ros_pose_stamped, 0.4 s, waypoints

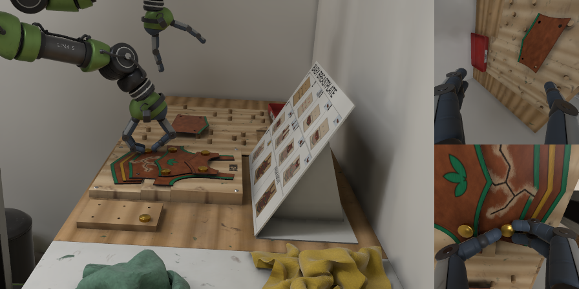R 371 -64 4, 0 0 -100, -99 -12 0, 15, tips 0 -16 129, 12 16 131, -12 15 130. L 442 269 196, 58 8 -81, -80 -11 -59, 126, tips 0 75 145, 12 -74 147, -12 -74 147. Base. Camera 465 -1261 453, 6 94 -33, 100 -5 4
right_pose: {position: {x: 0.3714, y: -0.0640, z: 0.0037}, orientation: {x: 0.748, y: -0.663, z: -0.001, w: 0.002}}
right_gripper: {position: 0.0145}
right_thumb: {thumb_x: 0.0000, thumb_y: -0.0163, thumb_z: 0.1290}
right_index: {index_x: 0.0115, index_y: 0.0160, index_z: 0.1307}
right_middle: {middle_x: -0.0115, middle_y: 0.0145, middle_z: 0.1304}
left_pose: {position: {x: 0.4418, y: 0.2691, z: 0.1960}, orientation: {x: -0.716, y: 0.625, z: -0.202, w: 0.235}}
left_gripper: {position: 0.1261}
left_thumb: {thumb_x: 0.0000, thumb_y: 0.0752, thumb_z: 0.1454}
left_index: {index_x: 0.0115, index_y: -0.0741, index_z: 0.1465}
left_middle: {middle_x: -0.0115, middle_y: -0.0741, middle_z: 0.1465}
base: {forward: 0.0000, left: 0.0000, turn_left: 0.000}

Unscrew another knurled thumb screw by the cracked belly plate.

right_pose: {position: {x: 0.3717, y: -0.0649, z: 0.0060}, orientation: {x: 0.423, y: -0.906, z: -0.002, w: 0.000}}
right_gripper: {position: 0.0226}
right_thumb: {thumb_x: 0.0000, thumb_y: -0.0199, thumb_z: 0.1289}
right_index: {index_x: 0.0115, index_y: 0.0198, index_z: 0.1307}
right_middle: {middle_x: -0.0115, middle_y: 0.0193, middle_z: 0.1304}
left_pose: {position: {x: 0.4419, y: 0.2692, z: 0.1961}, orientation: {x: -0.716, y: 0.625, z: -0.202, w: 0.235}}
base: {forward: 0.0001, left: 0.0000, turn_left: 0.000}
